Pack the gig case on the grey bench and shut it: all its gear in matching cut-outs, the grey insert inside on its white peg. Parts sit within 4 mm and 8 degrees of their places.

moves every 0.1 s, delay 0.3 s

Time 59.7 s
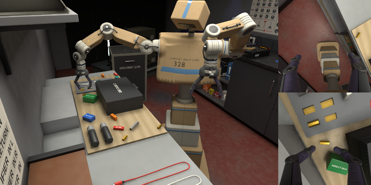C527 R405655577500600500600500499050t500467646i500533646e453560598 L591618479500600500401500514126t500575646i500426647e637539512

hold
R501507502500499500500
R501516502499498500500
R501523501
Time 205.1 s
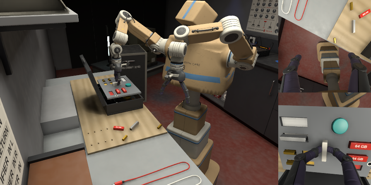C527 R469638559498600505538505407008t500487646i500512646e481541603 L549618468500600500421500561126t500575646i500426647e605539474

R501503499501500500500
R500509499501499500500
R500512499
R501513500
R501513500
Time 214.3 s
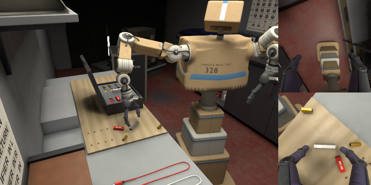C527 R498660479523597488451500413087t500448646i500551647e487566537 L653618457500600500401500488126t500575646i500426647e689539502

hold
hold
Rt500512500i500489500
Rt500506500i500494500
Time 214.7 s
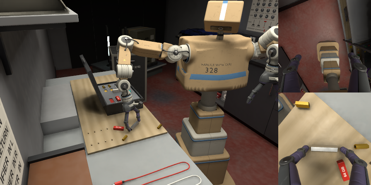C527 R498666478522597487451500413087t500448646i500551647e486569535 L653618458500600500401500488126t500575646i500426647e689539502

Ri500496500
Rt500504500i500495500
Rt500499500i500493500
Rt500506500i500484499
Rt500512499i500476497
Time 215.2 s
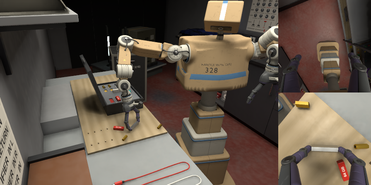C527 R498666478522597487450500413074t500455646i500545647e486569535 L653618458500600500401500488126t500575646i500426647e689539502

Rt500515498
R501494502t500519497i500476495
R501486502i500477496
R500479505500499500500t500516498i500478496
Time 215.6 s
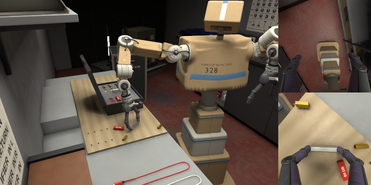C527 R498666478522597487450500413069t500454646i500540647e486569535 L653618458500600500401500488126t500575646i500426647e689539502

R498476511500497500500t500514499i500480497
R498479514500496499500t500513499i500481497
R498487511501497499500t500512499
R499494507i500482497
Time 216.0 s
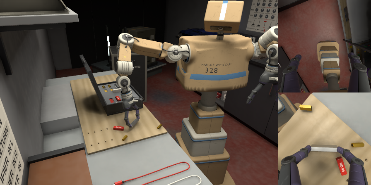C527 R498661480523597487451500413068t500456646i500540647e487566537 L653618458500600500401500488126t500575646i500426647e689539502

R500497503500499500500
hold
R501498502
hold
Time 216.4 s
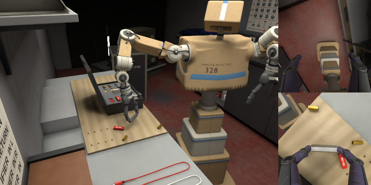C527 R497656483524596489455501411068t500455646i500541647e488561540 L653618457500600500401500488126t500575646i500426647e689539502

hold
R499494508501498500500
R497489517501496499500
R493483529501493498500
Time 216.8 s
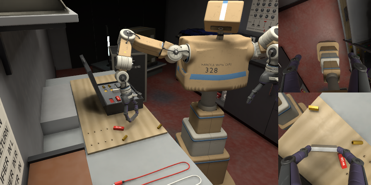C527 R497656483524596489455501411068t500455646i500541647e488561540 L653618458500600500401500488126t500575646i500426647e689539502

R490478539502490498500
R488477548502487498500
R487478554502486497500
R486482556502486496500
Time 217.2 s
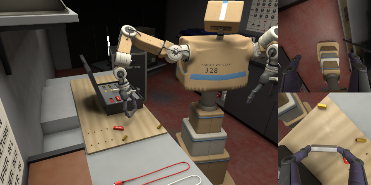C527 R494650494526596493464503407068t500455646i500541647e491554547 L653618458500600500401500488126t500575646i500426647e689539502

R485487558501486495500
R485492559501486495500
R485495559500486496500
R487497559500486497500
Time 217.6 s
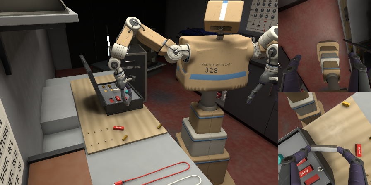C527 R489644513531595499481506402068t500456646i500541647e496547554 L653618458500600500401500488126t500575646i500426647e689539502

R489498560500486497500
R490498559499486499500
R490498558498487501500
R490497561498486502500
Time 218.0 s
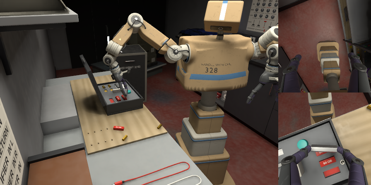C527 R483643538536593505501505400068t500456646i500541647e500542558 L653618458500600500401500488126t500575646i500426647e689539502

R492497559498486503500
R492498557497486505500
R492499555497487506500
R494501545498489506500
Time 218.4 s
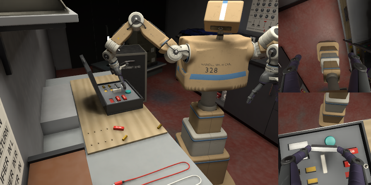C527 R478642563534594509520502402068t500456646i500541647e502540561 L653618458500600500401500488126t500575646i500426647e689539502

R496505532499492505500
R498508517
R500509505500499501500
R501507501
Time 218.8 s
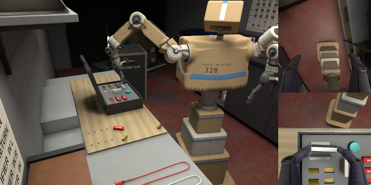C527 R475643585525596510537500407068t500456646i500541647e505540568 L653618458500600500401500488126t500575646i500426647e689539501

hold
R501500501
hold
hold
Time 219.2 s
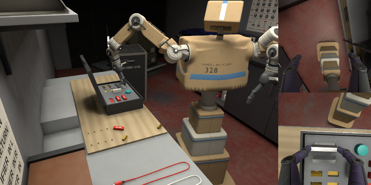C527 R475647586524597510538500408068t500456646i500541647e505541569 L653618458500600500401500488126t500575646i500426647e689539501

hold
hold
hold
R501499500
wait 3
R502502501
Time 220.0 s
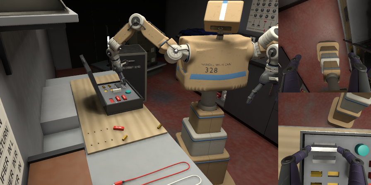C527 R475647585524597510538500408068t500456646i500541647e504542569 L653618458500600500401500488126t500575646i500426647e689539501

R502506500
R502508500499499500500
R501507500
R501505501
R501504501
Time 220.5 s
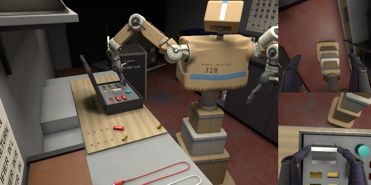C527 R475649585524597510538500408068t500456646i500541647e504543570 L653618458500600500401500488126t500575646i500426647e689539501

hold
hold
hold
R501499502t500506500i500490499
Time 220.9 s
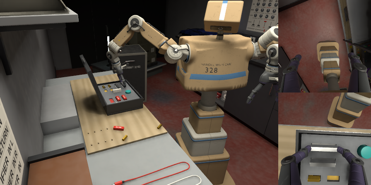C527 R475651585524597509539499408068t500456646i500541647e503544570 L653618458500600500401500488126t500575646i500426647e689539501

Rt500501500i500500501
R501499501t500498500i500502500
R501497501t500496500i500504500
R501491500t500493500i500509500
R501483500
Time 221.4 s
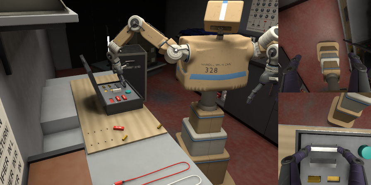C527 R475652585524597509539499408071t500454646i500542647e503544570 L653618458500600500401500488126t500575646i500426647e689539501

R501480497501499499500t500498500i500505500
R500482490501497498500
R497488474501494496500
R494492459501490495500t500501500
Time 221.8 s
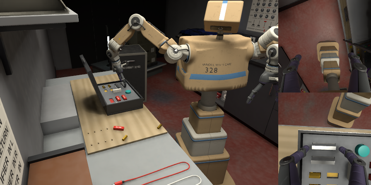C527 R475646584524597510540500408085t500448646i500550647e505541569 L653618458500600500401500488126t500575646i500426647e689539501

R494495448500487496500
R496494443498486498500
R499494442497486500500
R501495442496486502500e500494476
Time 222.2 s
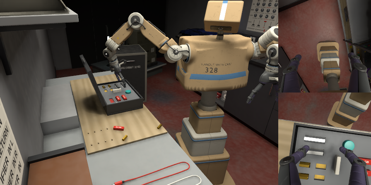C527 R473643569528595515551499414084t500449646i500550647e502539558 L653618457500600500401500488126t500575646i500426647e689539501

R502498441494485504500e501495478
R502499440493485505500e501497481
R504500442493485505500e499500484
R505501441493484505500
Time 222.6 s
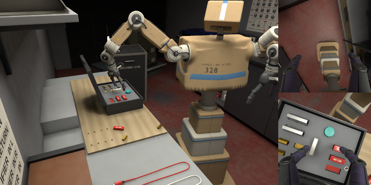C527 R472641544522596516568497427084t500449646i500550647e502536547 L653618458500600500401500488126t500575646i500426647e689539502

R506503441493484505500
R507505441493484505500
R507508442494484505500
R506510443494484504500
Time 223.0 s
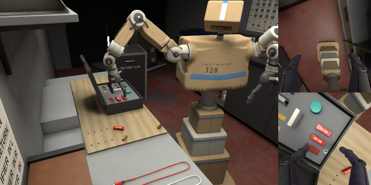C527 R473643519512599512583496445084t500449646i500550647e502536540 L653618458500600500401500488126t500575646i500426647e689539502

R506513443494484504500
R505516446495484503500
R505516452495486503500e499518465
R504514460495488502500
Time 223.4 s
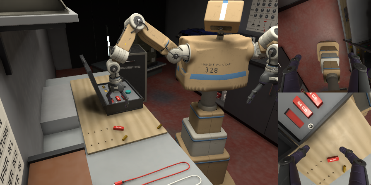C527 R475647494504600506594498466084t500449646i500550647e500541528 L653618457500600500401500488126t500575646i500426647e689539502

R503509472496492502500
R502505483497495501500
R501501492498497501500
R501500497
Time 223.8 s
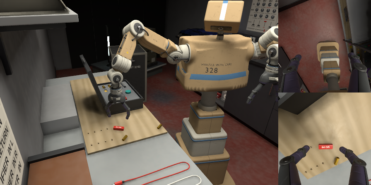C527 R477654477501600502598499482084t500449646i500550647e499546518 L653618457500600500401500488126t500575646i500426647e689539502

hold
hold
hold
hold
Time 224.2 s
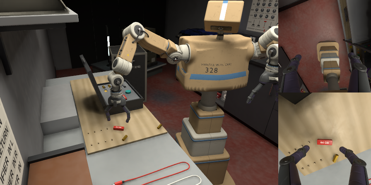C527 R477655473500600500599500485084t500449646i500550647e500549514 L653618458500600500401500488126t500575646i500426647e689539502

hold
R501497503
hold
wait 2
R502507501t500505500i500496499
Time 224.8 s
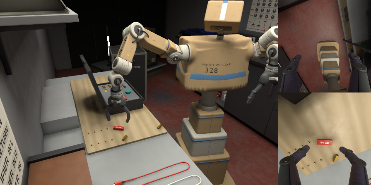C527 R477655474500600500599500485084t500449646i500550647e499548514 L653618458500600500401500488126t500575646i500426647e689539502

R502517501
R502524501i500496500
R501525501t500502500i500497500
R501517502
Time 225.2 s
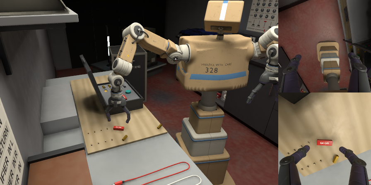C527 R477658474500600500599500485078t500453646i500547646e499551514 L653618458500600500401500488126t500575646i500426647e689539502

R501509502t500498500
R501502501499500500500t500503500i500492500
Rt500501500i500499500
Rt500504500i500494500
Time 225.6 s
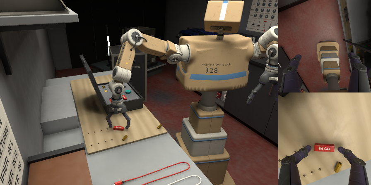C527 R477666474500600500599500485074t500454646i500545646e497556512 L653618457500600500401500488126t500575646i500426647e689539502

Rt500499500i500503500
Rt500505500i500495500
Rt500511500i500495500
Ri500495500
Rt500505500i500495500
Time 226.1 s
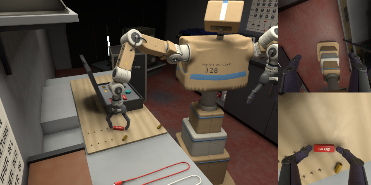C527 R477667474500600500599500485068t500456646i500541647e496557512 L653618458500600500401500488126t500575646i500426647e689539502

Ri500499500
Rt500506499i500489499
Rt500513497i500481496
Rt500517496i500475494
R501497502i500477494
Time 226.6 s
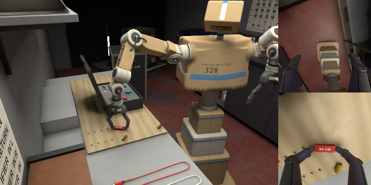C527 R477667474500600500599500485053t500466646i500535647e496557512 L653618458500600500401500488126t500575646i500426647e689539502

R501490502i500477494
R501482503500501500500i500478495
R499474510500506500500t500515497
R496471520500511500500i500479495
R491469534501518501500t500514497
R488469545501525501500i500480496e503477534
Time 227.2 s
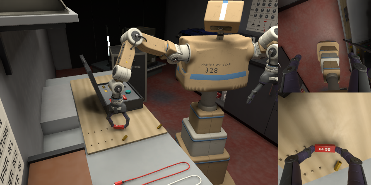C527 R477663474500600500599500484052t500466646i500535646e497552515 L653618457500600500401500488126t500575646i500426647e689539502

R487471552501528500500e504478536
R486475553501528500500
R485479555501529500500
R485485556501528500500
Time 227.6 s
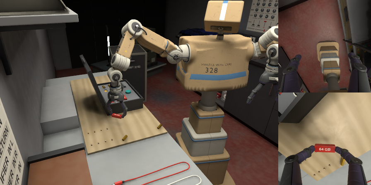C527 R474652486499600500592501461052t500466646i500535646e498545526 L653618458500600500401500488126t500575646i500426647e689539502

R484491556501528500500
R485496554500527499500
R488501545499523499500
R491504533500516500500
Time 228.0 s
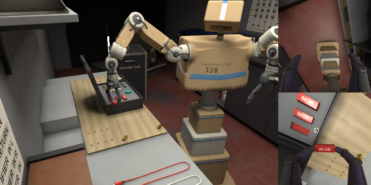C527 R466643511499600500565501424052t500466646i500535646e500538546 L653618458500600500401500488126t500575646i500426647e689539501

R495507518500509501500
R499508507
R501506501
R501502501501500500500
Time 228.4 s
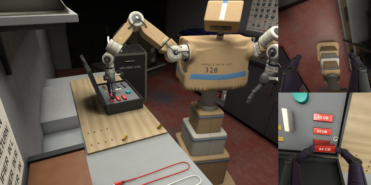C527 R462644527500600499541499409052t500466646i500535646e501539554 L653618458500600500401500488126t500575646i500426647e689539501

hold
hold
hold
hold
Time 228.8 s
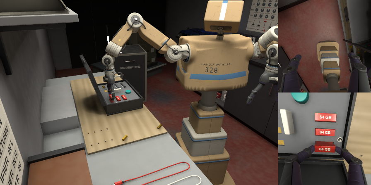C527 R461647529500600500538500408052t500466646i500535646e499541554 L653618458500600500401500488126t500575646i500426647e689539501

hold
R500499500
hold
R501499500
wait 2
R501502502499500500500
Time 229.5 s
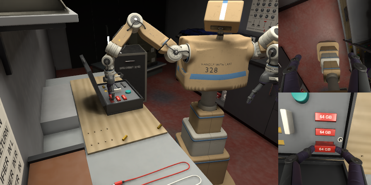C527 R461647528500600500539500408052t500466646i500535646e499541554 L653618458500600500401500488126t500575646i500426647e689539501

R501507503
R501509502
R501507502
R501504501
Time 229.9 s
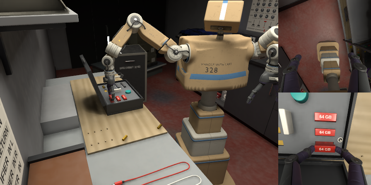C527 R461649528500600499539499408052t500466646i500535646e498542554 L653618458500600500401500488126t500575646i500426647e689539501

hold
hold
hold
R501500501t500507499i500490499
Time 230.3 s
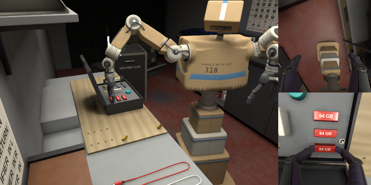C527 R461652528500600500539499408052t500466646i500535646e497543554 L653618458500600500401500488126t500575646i500426647e689539501

Rt500501500i500499500
Rt500498500i500502500
R501497501t500496500i500504500
R501490501t500492500i500507500
R502483501i500507500
R504481496500495500500t500496500i500503500
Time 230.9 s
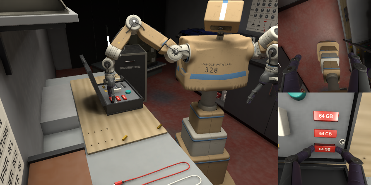C527 R461652528500600499538499408056t500464646i500537647e497544554 L653618458500600500401500488126t500575646i500426647e689539501

R506485490501489500500
R509490480501481500500
R513494471501473500500
R516497466501468500500
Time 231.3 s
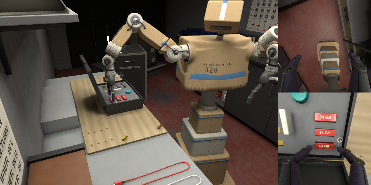C527 R462646527500600500543500410069t500457646i500543647e500540553 L653618458500600500401500488126t500575646i500426647e689539501

R517499464501467501500e501497470
R517500462500466500500
R517501461500465500500
R516503462500466500500
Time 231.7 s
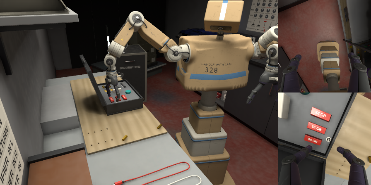C527 R467645515500600502574501433068t500457646i500542647e501538544 L653618457500600500401500488126t500575646i500426647e689539501

R515504462500465500500
R514505462500465499500
R513506462500466499500
R513506463499467499500
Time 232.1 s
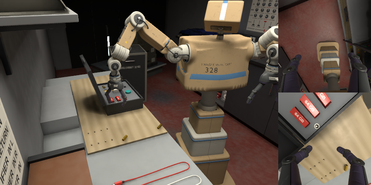C527 R473646500498600502595502470068t500457646i500542647e501538535 L653618458500600500401500488126t500575646i500426647e689539502

R513506462499466499500e507508466
R513506463499466499500e510509464
R512506462499465499500
R512506462499466499500
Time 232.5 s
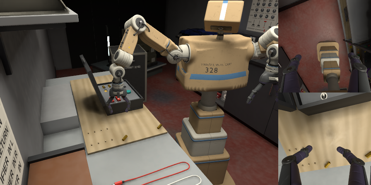C527 R478649482499600502597500526068t500457646i500542647e503541518 L653618457500600500401500488126t500575646i500426647e689539502

R512506464498467500500
R512506467498469500500
R510505472498474500500
R507503480499481500500
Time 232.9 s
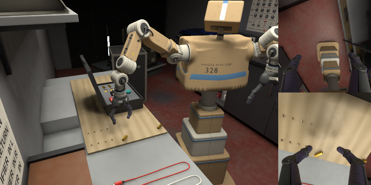C527 R483653465500600502572499569068t500457646i500542647e508546504 L653618457500600500401500488126t500575646i500426647e689539502

R504501488499488500500
R502499495499494500500
hold
hold
